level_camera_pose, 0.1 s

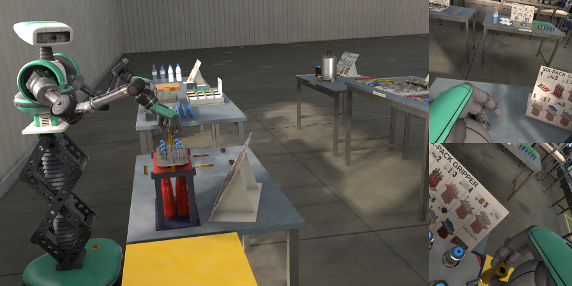R -193 427 1597, 0 100 0, 100 0 1, 10, tips 15 34 124, 23 61 125, 5 58 125, -10 43 56, -22 42 51. L -351 371 2179, 30 72 -63, -91 0 -42, 32, tips 15 -14 124, 15 -79 126, 6 -43 74, -10 -40 66, -21 -39 60. Base. Camera 799, -2 28 96, 100 5 0
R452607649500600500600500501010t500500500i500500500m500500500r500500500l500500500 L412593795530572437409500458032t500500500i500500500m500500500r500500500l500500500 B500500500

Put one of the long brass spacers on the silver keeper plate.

R452609649500600500600500501000t501516494i498490497m500494497l501499501 Lm500499500r500501500
